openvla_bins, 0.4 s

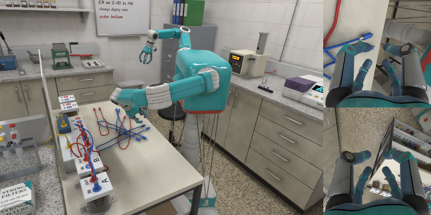R -138 -364 1649, -33 86 39, 9 44 -89, 34, tips 0 -24 124, 24 0 123, 0 24 123, -24 0 123. L -117 57 1170, 44 51 74, -5 -80 59, 34, tips 0 24 123, 24 0 123, 0 -23 123, -23 0 123. Base. Camera 649, 4 -90 -44

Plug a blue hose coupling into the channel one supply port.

128 128 128 128 128 128 69 128 128 128 128 128 128 128 128 128 128 128 128 131 143 149 129 125 128 68 128 128 128 128 128 128 128 128 128 128 128 128 128 128 128
